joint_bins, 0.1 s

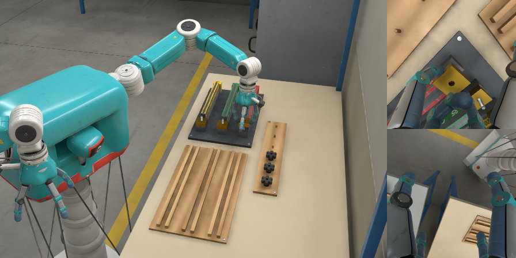R joints 115 81 -76 109 123 -105 -34, 375 -294 1145, 0 -1 -100, 0 100 -1, 126, tips 0 -73 123, 72 0 123, 0 72 123, -72 0 123. L joints 84 108 -90 99 -70 76 -58, 375 559 943, 3 -7 -100, 44 -90 7, 72, tips 0 102 102, 25 0 128, 0 17 79, -25 0 128. Torso joints 385. Base. Camera 1140 -657 1871, -53 63 -56, 77 64 0

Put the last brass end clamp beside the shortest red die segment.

128 128 128 128 128 128 128 255 128 128 128 128 128 128 128 128 128 128 128 128 127 128 128 128 128 127 128 145 128 128 128 128 128 128 128 128 128 128 128 128 128 128 128 128
